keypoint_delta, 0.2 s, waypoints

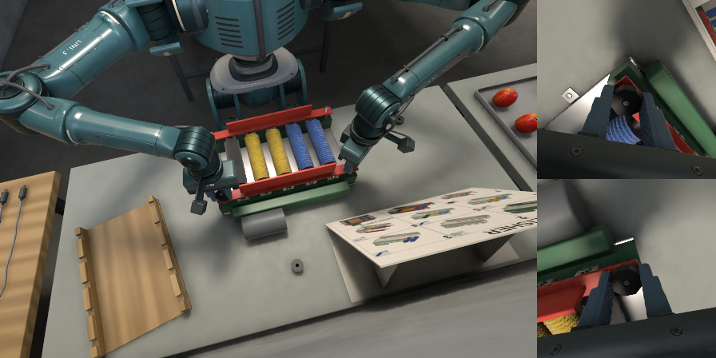R -157 580 260, -1 100 0, -99 -1 -15, 29. L 178 580 339, 0 100 1, -64 1 -77, 29. Base. Camera 1491, -6 89 46, 100 7 0

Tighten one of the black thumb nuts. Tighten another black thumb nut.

R500499500490501496512501503 L500500500505500510495500491 B500500500
